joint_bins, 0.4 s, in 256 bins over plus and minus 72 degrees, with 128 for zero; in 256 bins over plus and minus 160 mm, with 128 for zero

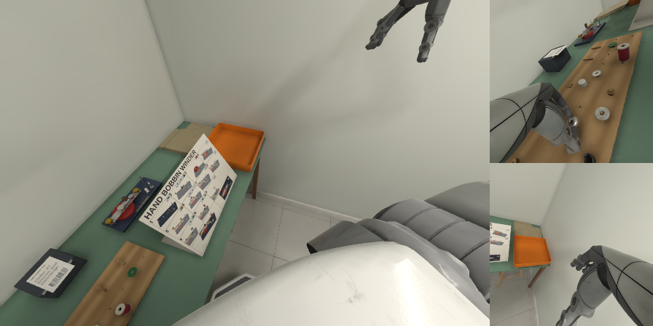R joints -28 92 75 112 101 -98 20, 382 -583 616, 0 0 -100, 100 0 0, 104, tips 9 -10 133, 25 112 135, 7 113 135, -11 113 131. L joints -60 47 0 121 21 -19 31, 166 505 12, 2 -10 -99, -99 -17 0, 10, tips 17 -32 122, 18 -70 124, 7 -47 80, -11 -43 71. Torso joints 841. Base. Camera 120 -36 736, 59 -29 -75, -45 -90 0

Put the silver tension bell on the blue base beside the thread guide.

128 128 128 128 128 128 128 255 128 128 128 128 128 128 128 128 128 128 128 128 128 128 128 128 128 128 128 0 128 124 127 129 132 127 128 128 125 128 128 125 128 128 128 128
